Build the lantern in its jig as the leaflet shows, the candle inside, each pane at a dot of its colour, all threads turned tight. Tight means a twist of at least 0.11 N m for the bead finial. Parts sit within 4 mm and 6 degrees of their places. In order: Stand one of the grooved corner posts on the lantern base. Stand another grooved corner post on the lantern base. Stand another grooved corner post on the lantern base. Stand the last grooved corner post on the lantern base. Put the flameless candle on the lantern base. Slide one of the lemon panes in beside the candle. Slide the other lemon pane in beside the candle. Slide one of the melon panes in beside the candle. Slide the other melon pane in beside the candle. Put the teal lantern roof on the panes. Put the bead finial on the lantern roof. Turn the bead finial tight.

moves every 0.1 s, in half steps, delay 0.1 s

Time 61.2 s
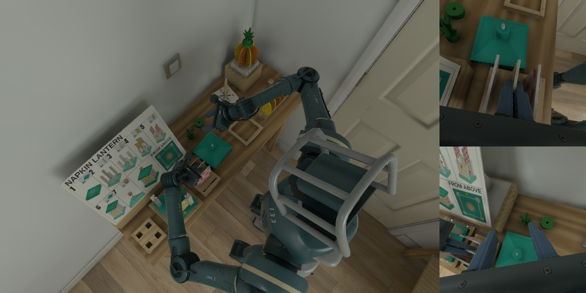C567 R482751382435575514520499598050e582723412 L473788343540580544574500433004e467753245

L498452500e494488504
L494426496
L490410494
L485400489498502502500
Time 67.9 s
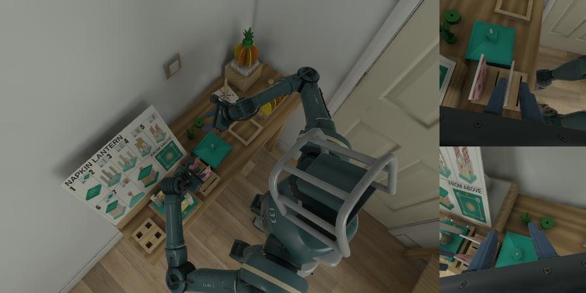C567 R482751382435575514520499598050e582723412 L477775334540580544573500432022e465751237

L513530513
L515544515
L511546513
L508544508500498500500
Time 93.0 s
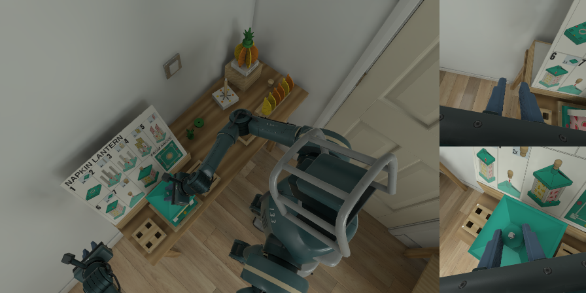C567 R445763310439579502503499600031e518734371 L384750260450575543567502574022e469720187

R500502500498500500519
hold
R500502500500500500500
hold
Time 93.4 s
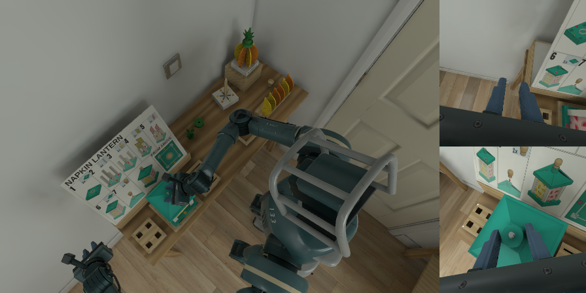C567 R445764310439579502503500600044e518734372 L384750260450575543567502574022e469720187

R500496500
R500474502
R506452504
R527444523498504494500
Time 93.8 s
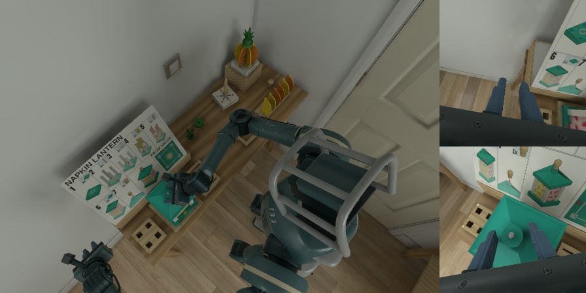C567 R445762311439579502503499600050e518733372 L384750260450575543567502574022e469720187

R548448548499508488500
R567458569499510482500
R576470576499510480500
R582476580499512478500e541480558
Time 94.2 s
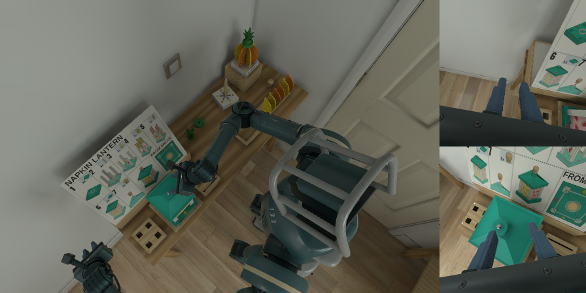C567 R454751319445583504507500600050e520728378 L384750260450575543567502574022e469720187

R582478582499512478500e551460569
R582482584499512480500e562448575
R578486586497512482500e571454570
R576490588497512486500e579474562
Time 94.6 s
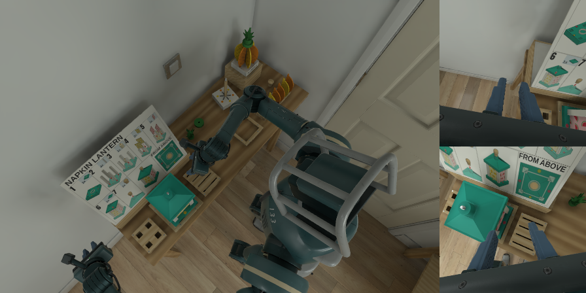C567 R471746335457590507515500599050e531721392 L384750260450575544567502574022e469720187

R572494590497512488500e587490558
R572500592498512490500
R569502594498512492500
R567502593498512494500
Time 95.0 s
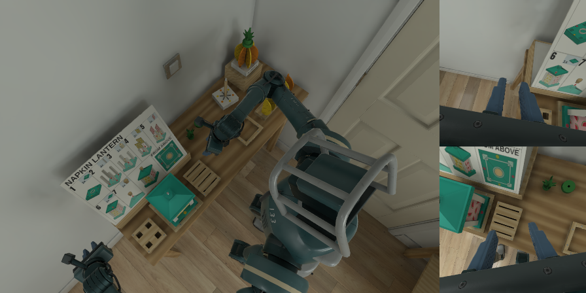C567 R486745354465594508523500597050e549718405 L384750260450575543567502574022e469720187

R565502593496512494500
R567502593496512492500
R568500591498512492500
R568500591498512494500
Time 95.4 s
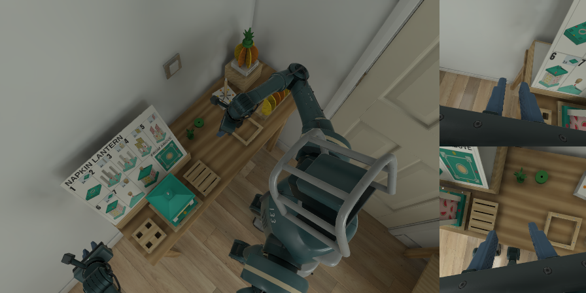C567 R500745373470595508532502595050e572717412 L384750260450575544567502574022e469720187

R566500591498510494500
R565502593498512494500
R564502591496512494500
R566500591496512494500
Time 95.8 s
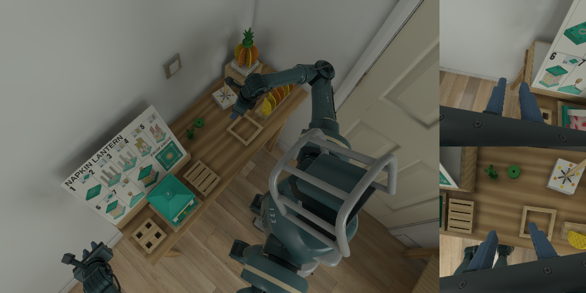C567 R514745392475596509539502592050e595714412 L384750260450575544567502574022e469720187

R566500591498510494500
R568500591498512494500
R566502591498512494500
R565500593498512492500
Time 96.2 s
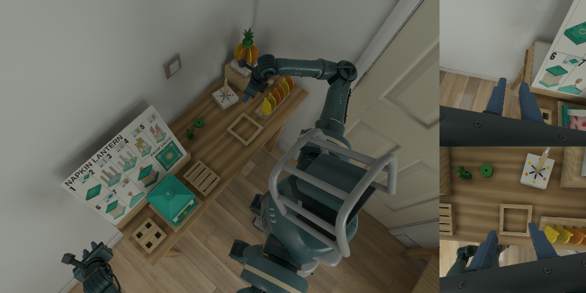C567 R528745411480598509547502588050e612709407 L384750260450575543567502574022e469720187

R565500593498512492500
R568500591498512494500
R568502591498512494500
R565500593498510494500
